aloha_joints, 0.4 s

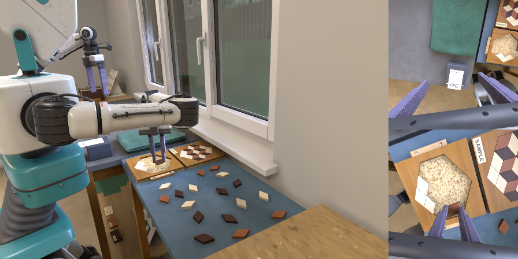R joints 83 20 -90 96 -96 89 30, 436 -42 55, -1 0 -100, 72 -69 0, 28. L joints 126 63 -96 100 -68 113 -140, 399 347 316, 0 0 -100, 0 -100 0, 128. Torso joints 334. Base. Camera -97 -848 505, 64 69 -33, 72 -69 -6
[2.205, 1.100, -1.675, 1.737, -1.194, 1.974, -2.443, 1.00, 1.456, 0.344, -1.573, 1.672, -1.679, 1.547, 0.521, 0.22, 0.334, 0.000, 0.000, 0.000]

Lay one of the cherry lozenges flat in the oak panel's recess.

[2.205, 1.100, -1.675, 1.737, -1.193, 1.973, -2.442, 1.00, 1.440, 0.155, -1.576, 1.563, -1.696, 1.541, 0.651, 0.00, 0.334, 0.000, 0.000, 0.000]
